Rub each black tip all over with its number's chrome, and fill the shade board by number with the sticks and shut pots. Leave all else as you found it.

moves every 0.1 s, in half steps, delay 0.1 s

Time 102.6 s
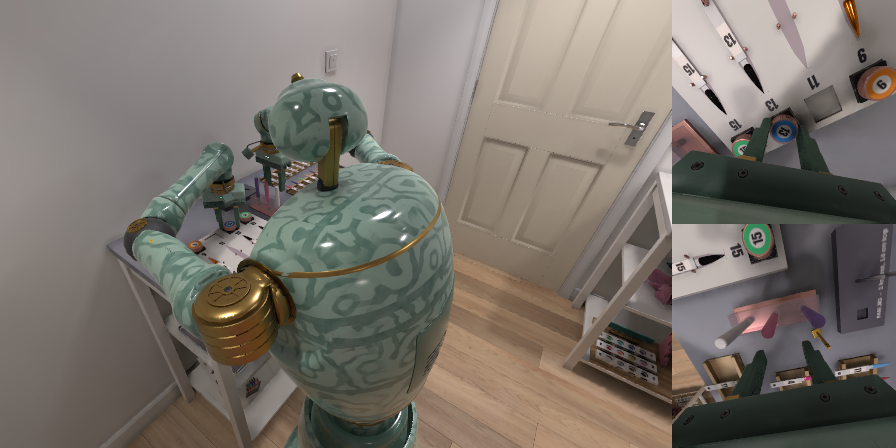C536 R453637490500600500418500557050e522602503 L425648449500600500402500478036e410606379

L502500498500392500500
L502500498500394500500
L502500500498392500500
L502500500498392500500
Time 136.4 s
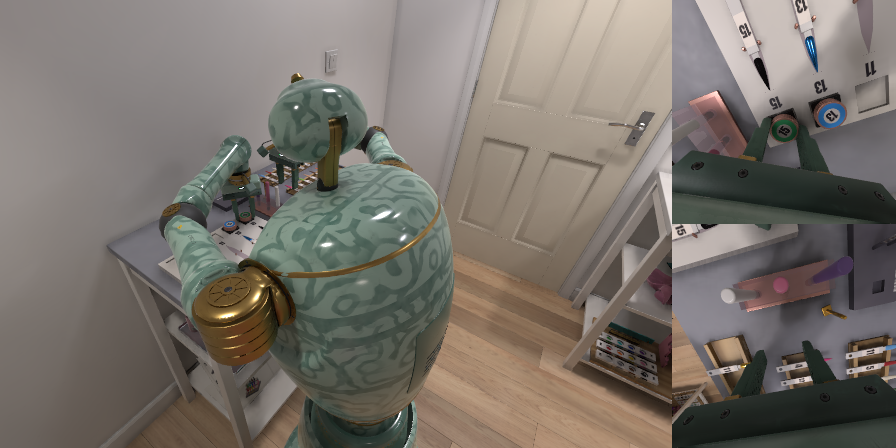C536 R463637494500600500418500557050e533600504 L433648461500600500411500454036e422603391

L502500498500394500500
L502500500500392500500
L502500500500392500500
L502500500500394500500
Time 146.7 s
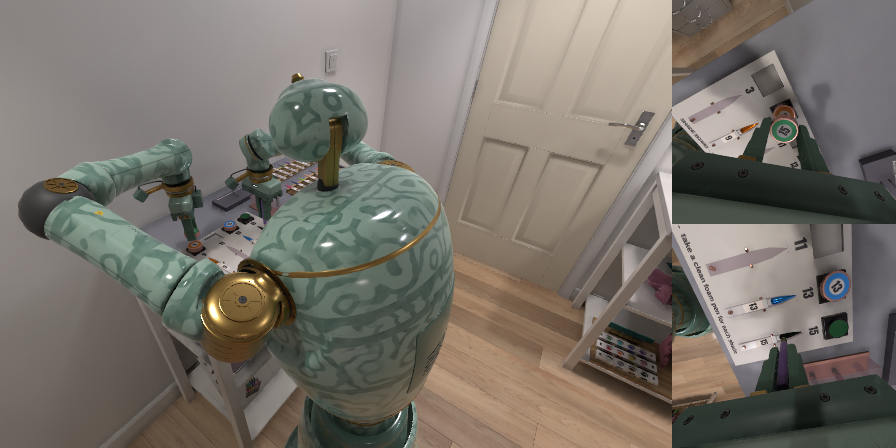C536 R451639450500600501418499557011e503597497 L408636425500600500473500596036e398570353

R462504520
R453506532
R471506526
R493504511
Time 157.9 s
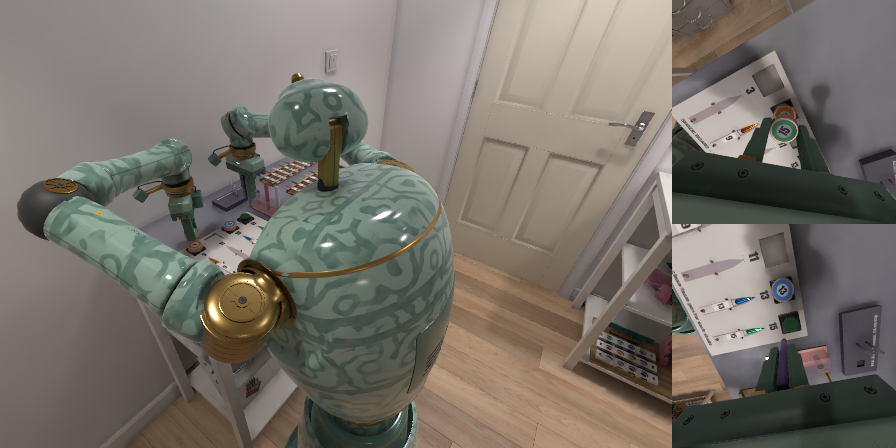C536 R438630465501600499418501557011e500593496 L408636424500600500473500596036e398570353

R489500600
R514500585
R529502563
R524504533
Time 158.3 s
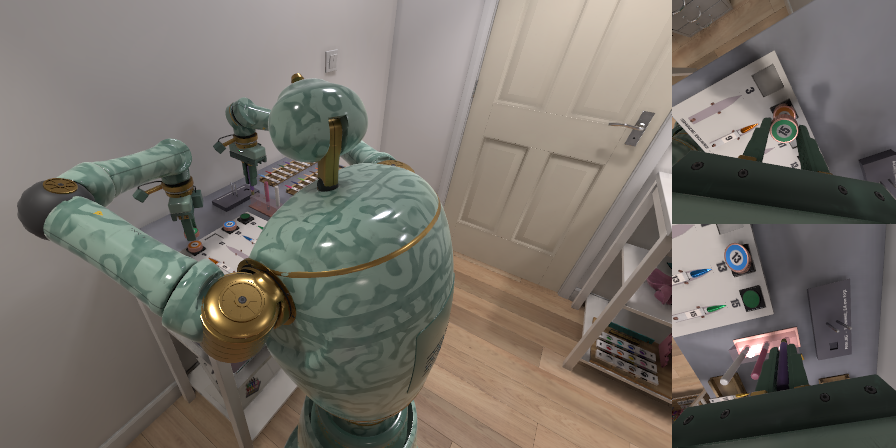C536 R437630484500600500418500557011e504596498 L408636424500600500473500596036e398570353

R509502511
hold
hold
hold
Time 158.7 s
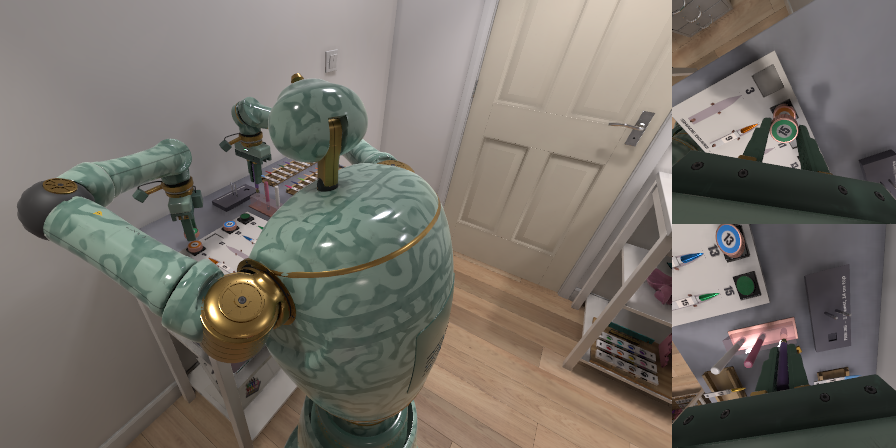C536 R439631487500600500418500557011e507596499 L408636424500600500473500596036e398570353

hold
R502510498
R502524498
R500532500
R500534500
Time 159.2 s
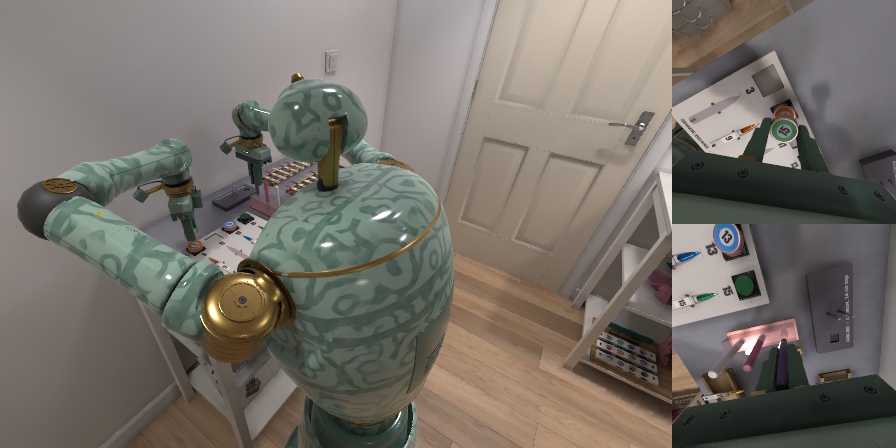C536 R439634487500600500418500557011e508598499 L408636424500600500473500596036e398570353

R502538500
R502540500
R502526500
R500508498
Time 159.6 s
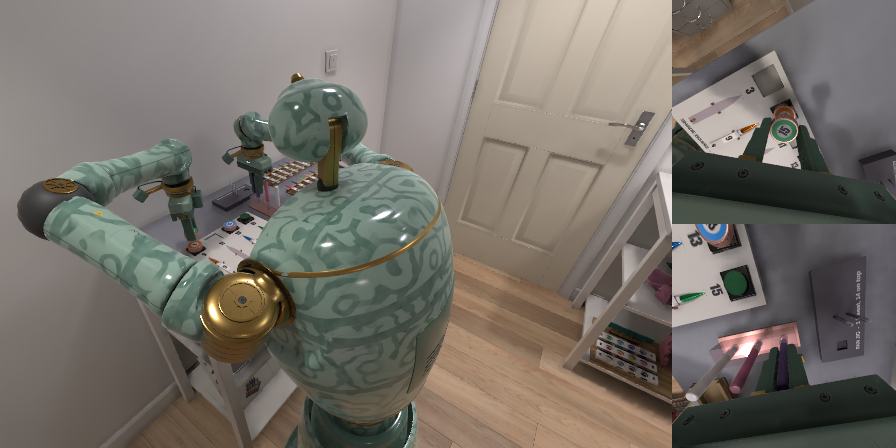C536 R439642487500600500418500557011e508604499 L408636424500600500473500596036e398570353

hold
hold
R502500500500500500515
hold
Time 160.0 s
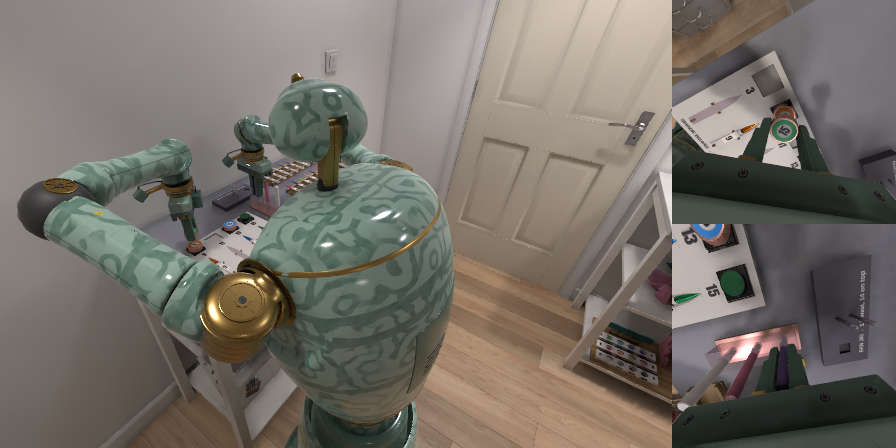C536 R439643487500600500418500557011e508604499 L408636424500600500473500596036e398570353

hold
hold
R500496500 L502498502
R500468500 L517500522
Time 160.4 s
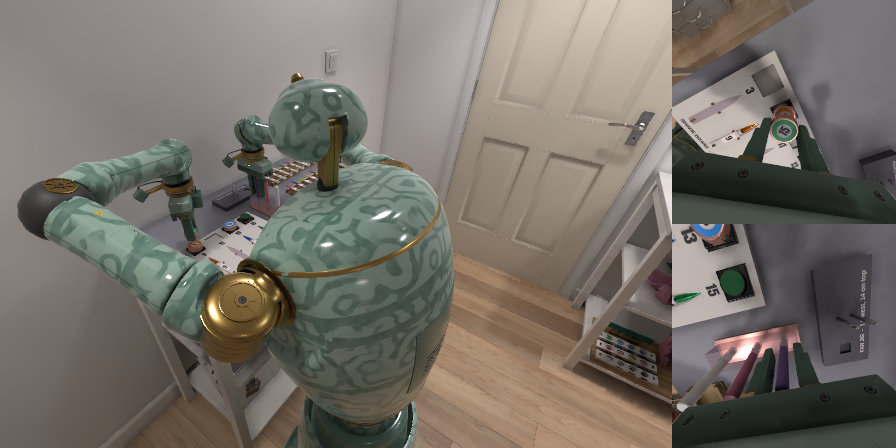C536 R439643487500600500418500557026e508605499 L408636424500600500473500596036e398570353

R502432500e494460501 L536502548
R502406500e492440499 L552504569
R504396500e494428497 L557504580
R525428511500512500500 L560504582
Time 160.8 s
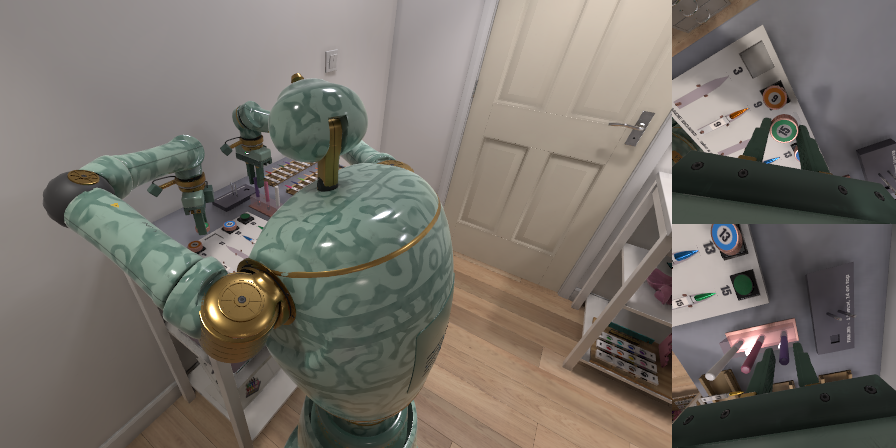C536 R439631487500600500418500557026e507597499 L414637434500600500473501596036e402571363

R554472530500528500524 L560504584
R580498545500538500500 L562504585
R591502552500544500500 L560506584
R594502552500546498500 L545518561
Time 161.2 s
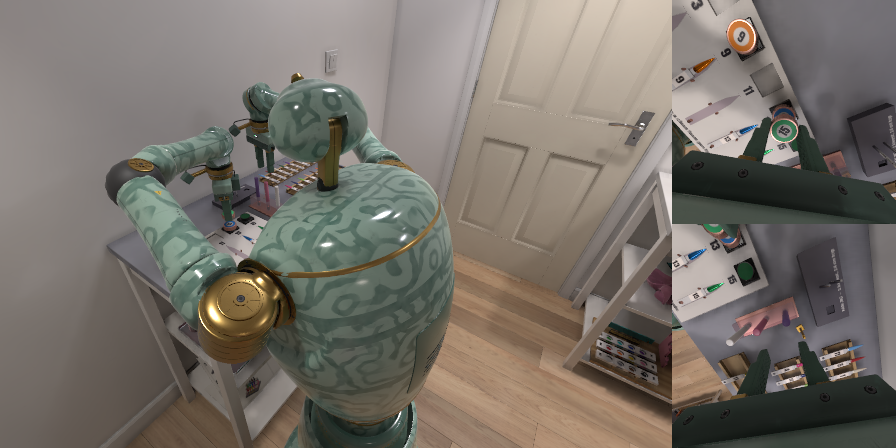C536 R449622493499600500429499571051e518589502 L427638452501600499472501596036e415574381

R595502554500548498500 L528532537
R595502554500548498500 L512530517
R594502552498546500500
R594502552500546500500
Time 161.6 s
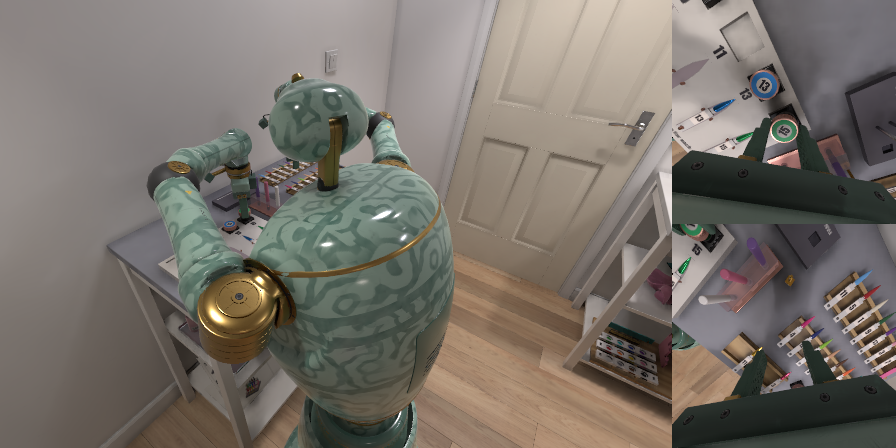C536 R469623505500600500458500591050e539589504 L434644461500600500473500596036e424580390

R595502554500548498500
R595502556500548498500
R595502554500548498500
R597504553500548498500
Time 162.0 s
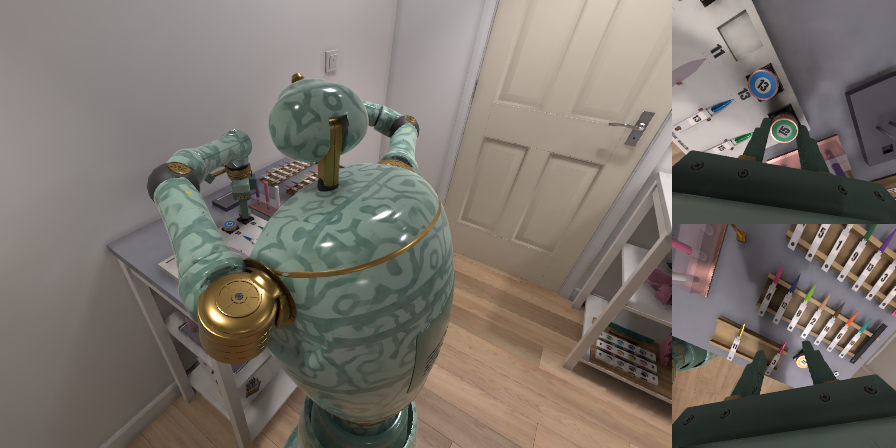C536 R490623517499600500493500600050e557590501 L434644461500600500473500596036e423580390

R595502556500548500500
R595502556502546500500
R593504552502546498500
R575522542500538498500
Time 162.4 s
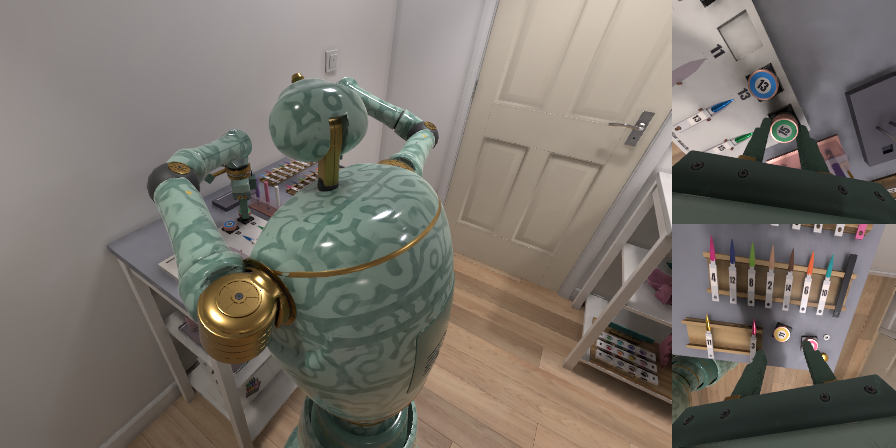C536 R511624529499600500529500596050e571593495 L434644461500600500473500596036e423580390

R554542530500526500500
R528556517502514500500
R511560507
R502540500
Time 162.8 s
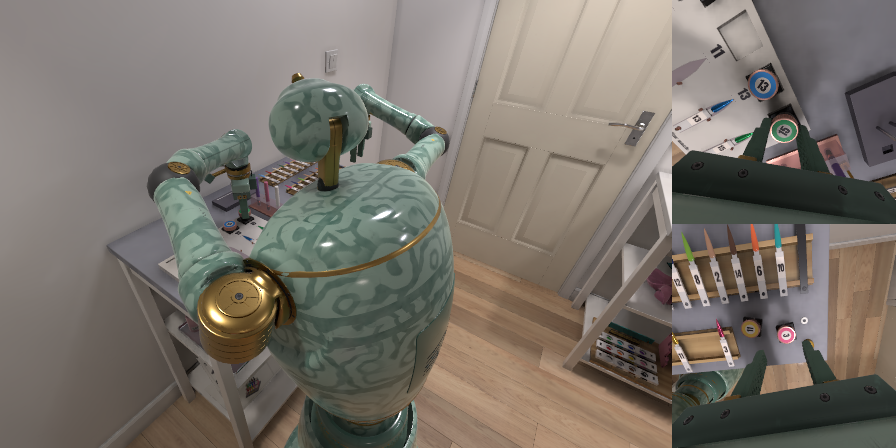C536 R523632536500600500548500588050e578595492 L434644461500600500473500596036e423580390

R500514498
hold
hold
hold
R502526498500500500497 L500508500
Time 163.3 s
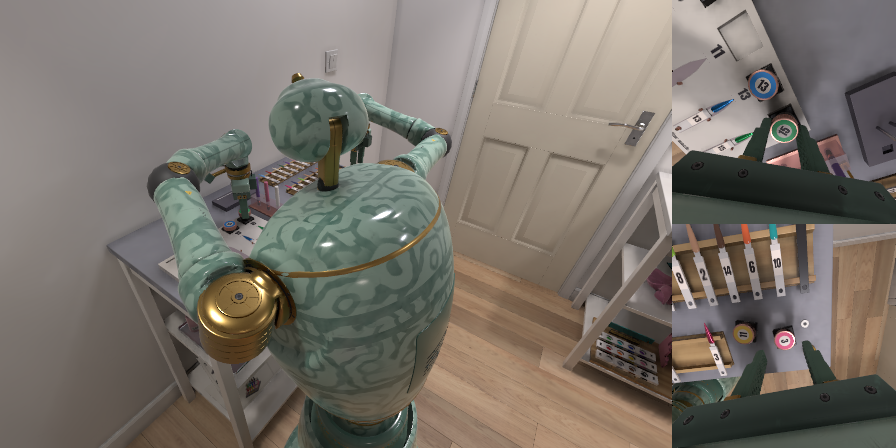C536 R523638536500600500548500588050e579596491 L434644461500600500473500596036e423580390

R504550498 L500516502
R504554498 L500518502
R504544498 L500516500
R502536498
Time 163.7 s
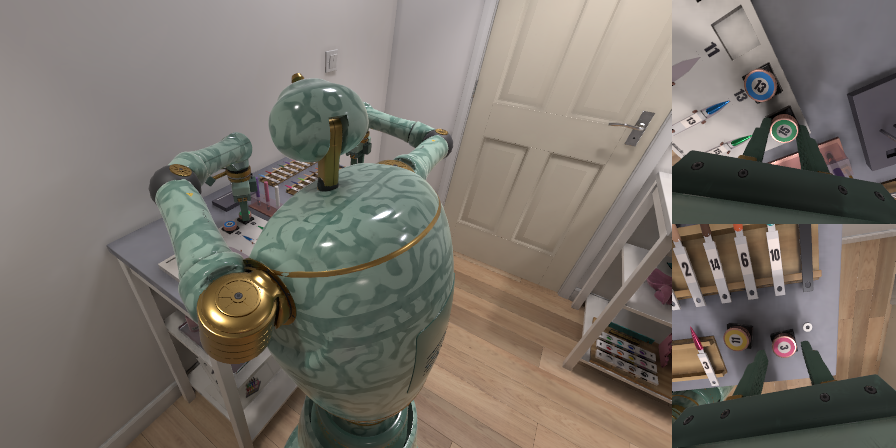C536 R524646536500600500548500588047e580596490 L434647462500600500472500596036e424582390

R500532500
R500520500
hold
hold
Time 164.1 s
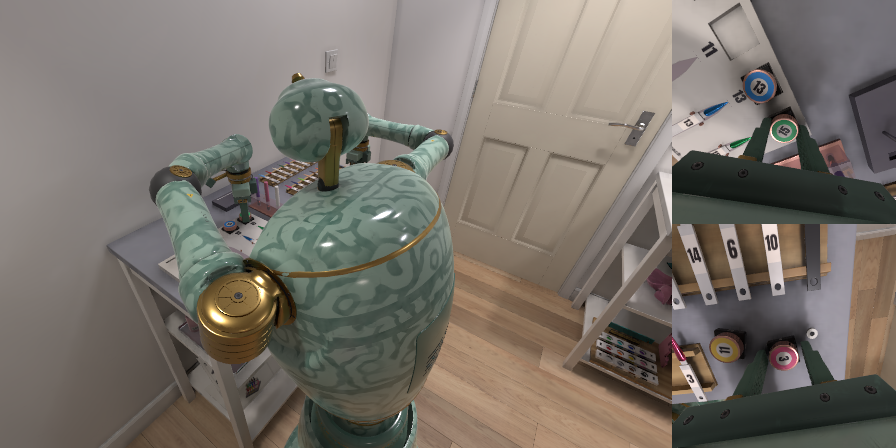C536 R524653536500600500548500588047e580597490 L434647461500600500473500596036e424583390

R500498500500500500475
hold
hold
hold
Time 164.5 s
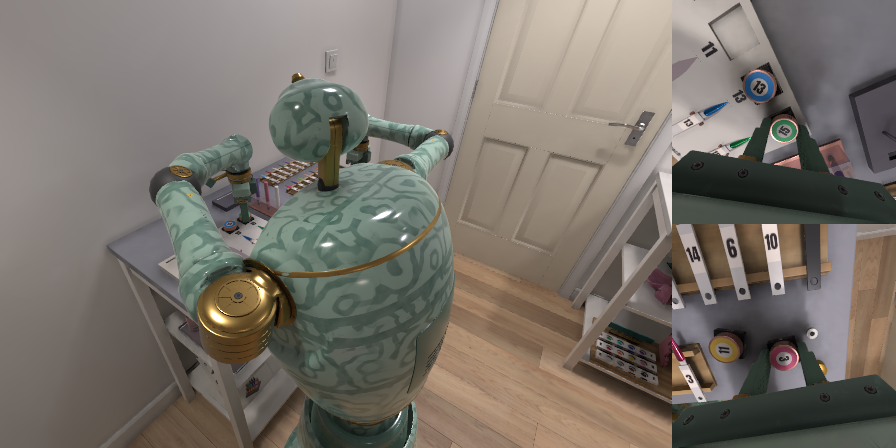C536 R524653536500600500548500588037e580597490 L434647461500600500473500596036e423583390

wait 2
L500504498500544500500
L502504498500588500500
L502504500500606500500
L500504500500610500500
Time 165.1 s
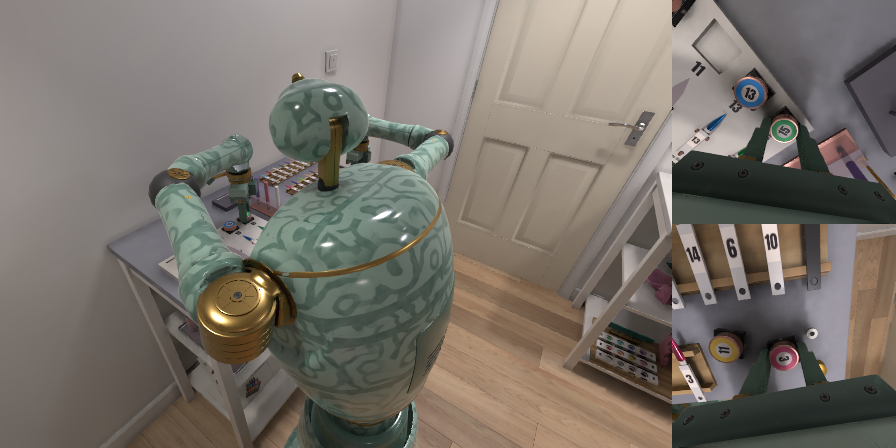C536 R524653536500600500548500588037e580597490 L434647461500600500503500600036e423585390

L500502500500608498500
L500502500500608498500
L502502500500606500500
L502502500502608500500e496520500
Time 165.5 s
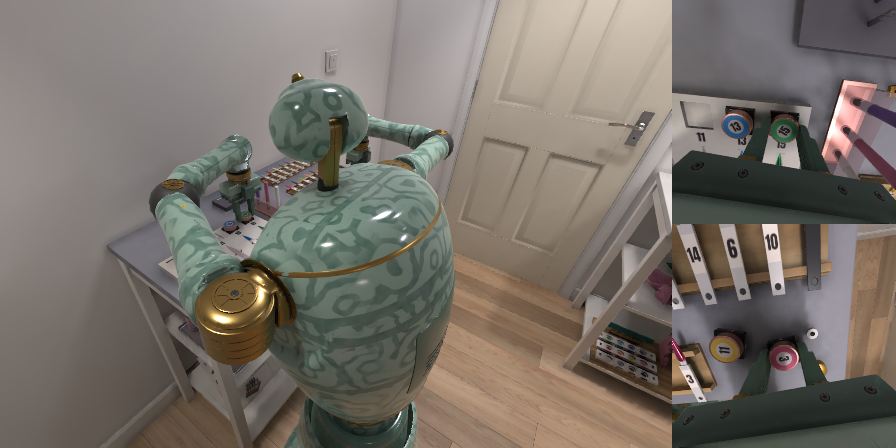C536 R524653535500600500548500588037e580597490 L434647461500600500574500567036e421591390

L502502500500610500500
L502502502500608500500
L502502502500608498500
L504502502500608498500
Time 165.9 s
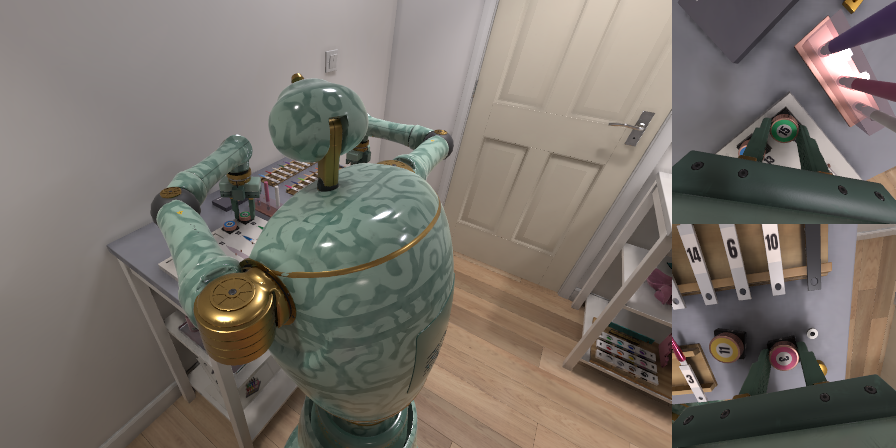C536 R524653535500600500548500588037e580597490 L433647461499600500600501493036e421595390

L504502500500608500500
L504502500502606500500
L504502500500608498500
L504502502500610498500
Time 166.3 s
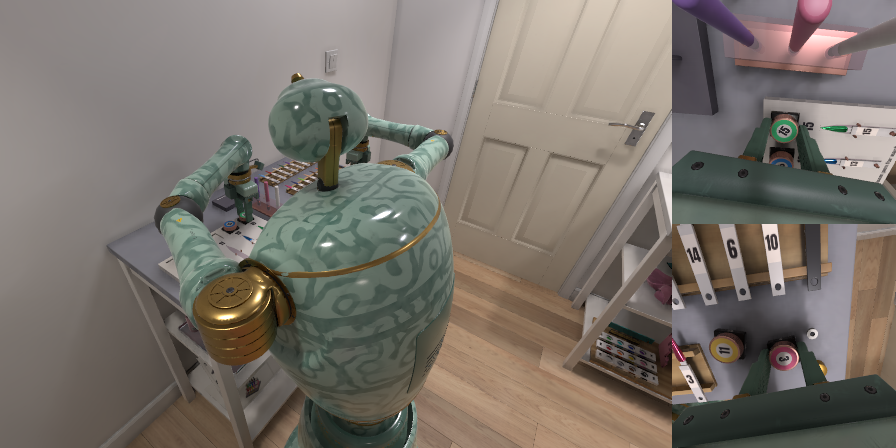C536 R524653536500600500548500588037e580597490 L433648461499600500565501424036e421600390

L504502502500608498500
L504502500500608498500
L504500500500608500500
L504500500502608500500
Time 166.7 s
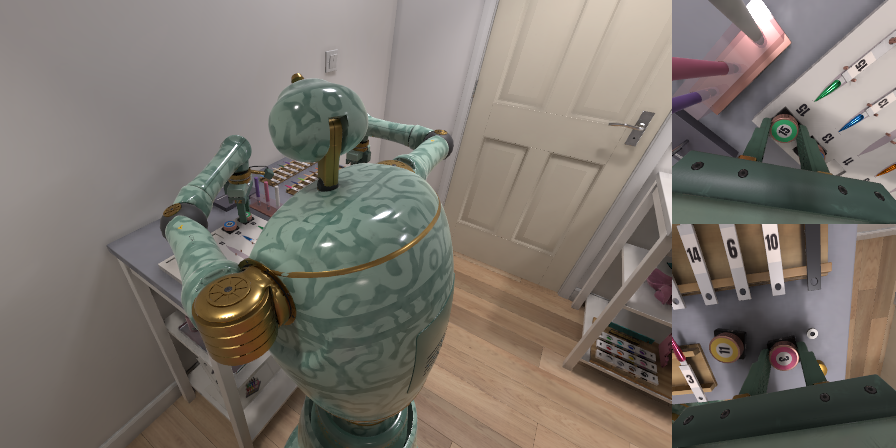C536 R524653536500600500548500588037e580597490 L433648461500600500491500400036e423605391

L504500500500608498500
L504500500500608498500
L504500500500610500500
L502500498500608500500e500504500
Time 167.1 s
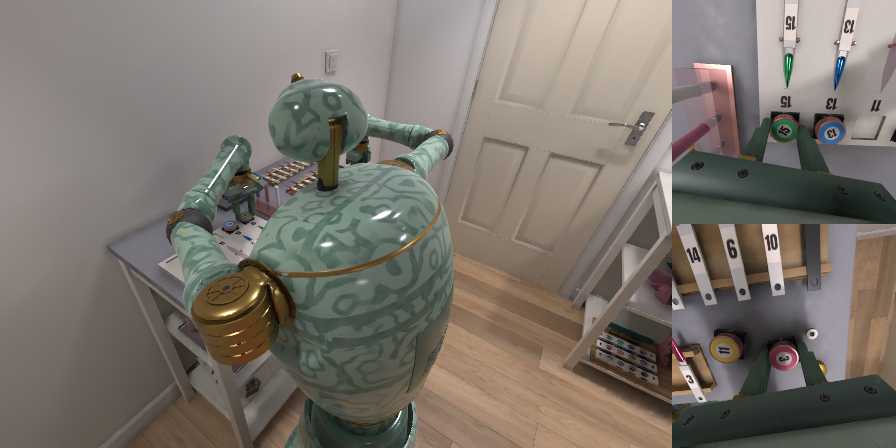C536 R524653536500600500548500588037e580597490 L433648461500600500422500437036e424609391

L504500498500610498500
L504500498500604498500e498496498
L502500500500566500500
L502500500500528500500
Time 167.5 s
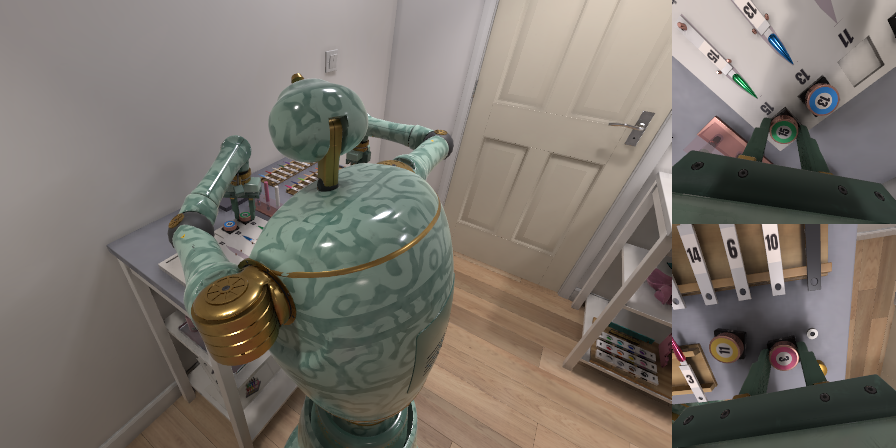C536 R524653536500600500548500588037e580597490 L433648461500600500400500508037e425609391

hold
hold
L504500500500504498511
hold
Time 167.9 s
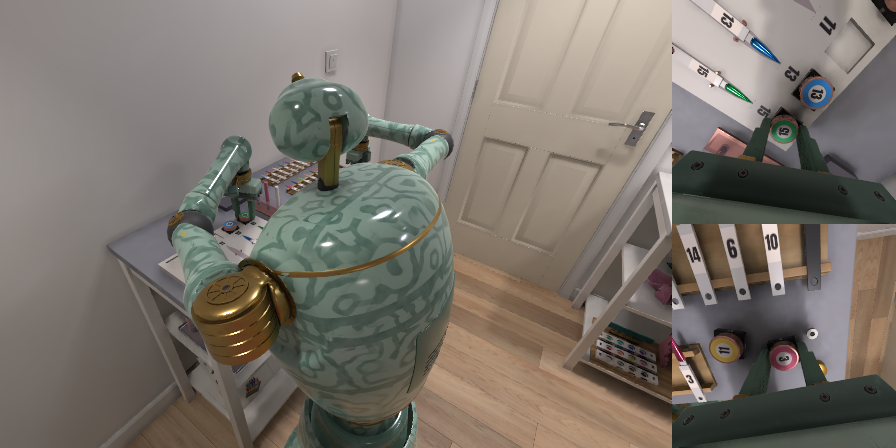C536 R524653536500600500548500588037e580596490 L433648461499600500402500519036e425609391

hold
L500498498
R500494498 L500494498
R500472498 L500476498
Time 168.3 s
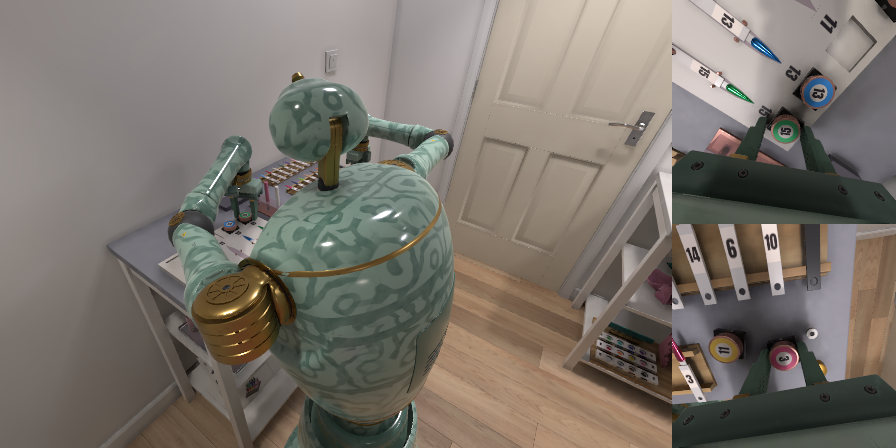C536 R524653536500600500548500588037e580596490 L434648461500600500402500520047e425609391

R500448500 L496460496500496500500
R502428500 L476466485500478502500
R502416498 L454484469500454500503
R498406498 L430494456500432500500
